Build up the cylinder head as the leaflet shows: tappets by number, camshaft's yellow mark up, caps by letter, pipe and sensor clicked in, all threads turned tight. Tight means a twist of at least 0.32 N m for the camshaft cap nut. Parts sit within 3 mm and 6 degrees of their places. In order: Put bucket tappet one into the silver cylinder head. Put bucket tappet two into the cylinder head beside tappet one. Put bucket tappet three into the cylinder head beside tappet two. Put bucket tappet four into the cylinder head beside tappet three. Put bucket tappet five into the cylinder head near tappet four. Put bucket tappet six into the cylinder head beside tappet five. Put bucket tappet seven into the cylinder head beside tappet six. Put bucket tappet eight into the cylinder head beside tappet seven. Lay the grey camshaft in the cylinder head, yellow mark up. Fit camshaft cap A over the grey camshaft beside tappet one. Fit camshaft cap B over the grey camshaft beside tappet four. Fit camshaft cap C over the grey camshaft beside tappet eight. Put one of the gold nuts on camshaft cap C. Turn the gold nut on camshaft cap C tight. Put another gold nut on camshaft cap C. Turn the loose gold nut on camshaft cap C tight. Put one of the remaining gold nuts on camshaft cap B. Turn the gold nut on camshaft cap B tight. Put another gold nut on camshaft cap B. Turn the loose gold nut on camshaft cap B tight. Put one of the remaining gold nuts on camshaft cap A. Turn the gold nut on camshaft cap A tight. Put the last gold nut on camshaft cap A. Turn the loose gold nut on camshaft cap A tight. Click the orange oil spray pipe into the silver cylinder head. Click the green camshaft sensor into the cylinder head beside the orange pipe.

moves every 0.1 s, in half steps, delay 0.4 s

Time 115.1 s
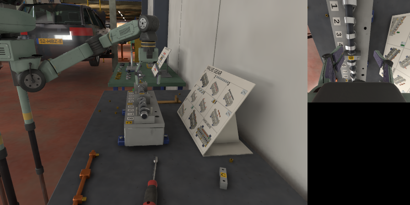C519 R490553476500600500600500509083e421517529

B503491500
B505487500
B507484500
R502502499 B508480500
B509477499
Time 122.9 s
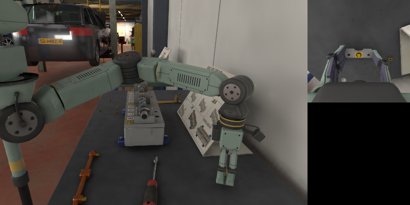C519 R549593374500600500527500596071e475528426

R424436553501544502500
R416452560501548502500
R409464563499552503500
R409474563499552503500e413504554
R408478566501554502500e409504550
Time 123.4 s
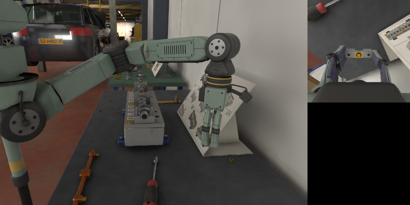C519 R538567382501600500548500588071e464520433

R407478564501554502500
R406480565501554502500
R407480564499552503500e404512532
R414484561499550503500e397490518
R439500543501536502500e425498512
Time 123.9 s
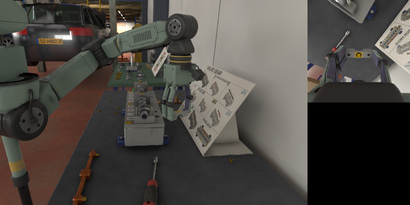C519 R514557399501600500583499555071e441519449

R464518526501522502500e458514511
R485518510
hold
R498500501
hold
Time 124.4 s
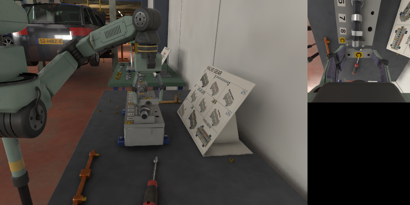C519 R491553415501600500599499513071e416522457

R500502500
R500510500e497498499
R501520502e490492498
R499526503e484486495
R500528500e487494498
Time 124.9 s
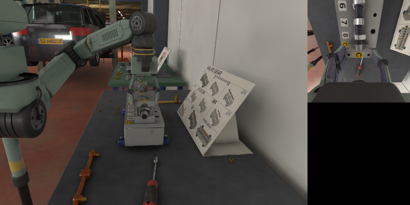C519 R489555416500600500600500509071e414523457

R500530500e495508503
R500526500e497510504
R500514500
hold
hold
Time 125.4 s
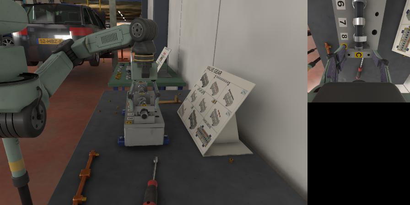C519 R489561416500600500600500509071e411522457

R500502500500502500512
hold
R500500500500500500500
hold
hold
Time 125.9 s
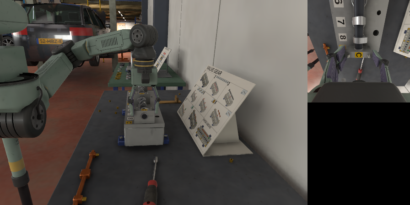C519 R489564416500600500600500509071e411523458

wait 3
R502476499
R509452495
R532442479
R559448462
R580482451
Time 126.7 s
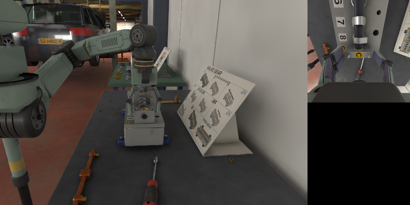C519 R489564416500600500600500509083e411523458

R588520447
R589536446
R582540450
R558542465
R531542482
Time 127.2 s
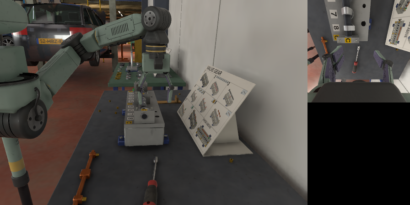C519 R500553409500600500600500509083e425515452

R511526494
hold
hold
R500500500
hold
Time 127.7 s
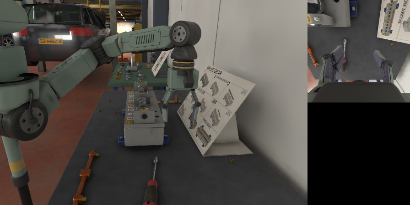C519 R518563398500600500600500509083e444517447

B501506500
B502515500
B504522500
B504523500
B503517500
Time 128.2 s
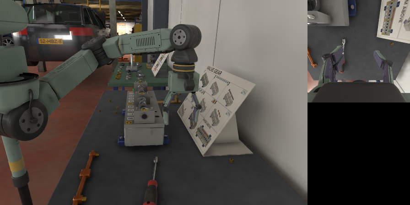C519 R519564398500600500600500509083e444518447

hold
hold
hold
hold
hold
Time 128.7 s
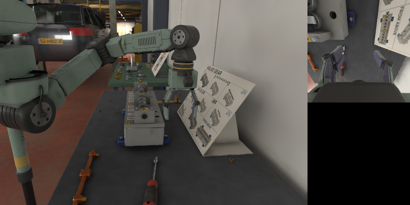C519 R520564408500600500600500509083e445518457

hold
R504500498500498500494
R514496488502486499500
R530494475504470500480
R553516459508450498500e563506465
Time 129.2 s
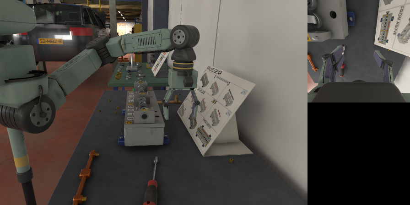C519 R520564408500600500600500509083e445518457

R571542449509432495476e581518456
R584556445510422493500
R589556449511420492474e585514433
R590556460512420489500e580526433
R593560476511420487478e570524432
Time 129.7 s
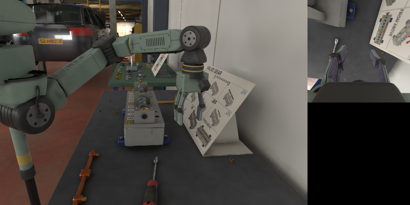C519 R528566401501600504593498537060e452517452

R595554504510426484500
R585546532508438485494
R561546536505456488500
R532542522503478494500
R514524509
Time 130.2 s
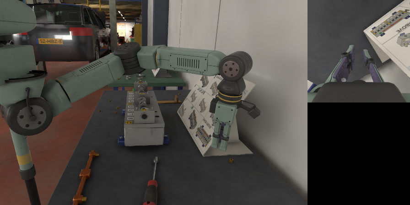C519 R553582391501599516542486590019e475522433

R504508503
hold
hold
R502512499499484498500
R502524499499472498500
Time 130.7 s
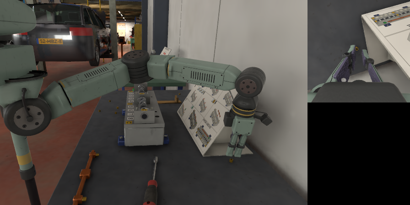C519 R564591397502598520514480597017e482528426

R502532499500480500500
R500530500
R500520500
hold
hold
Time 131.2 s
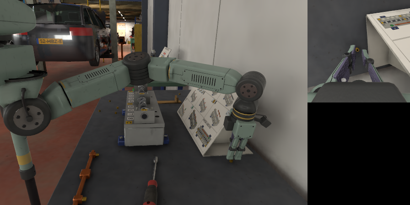C519 R565595397501598520502480598017e483530426

R500498500500500500483
hold
hold
hold
hold
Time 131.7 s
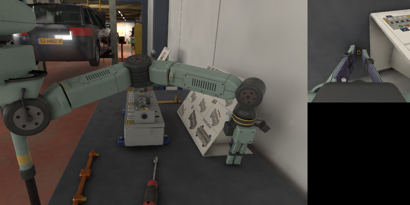C519 R565598397501598520501480598017e484532425

hold
hold
hold
R500500500500500500517
hold
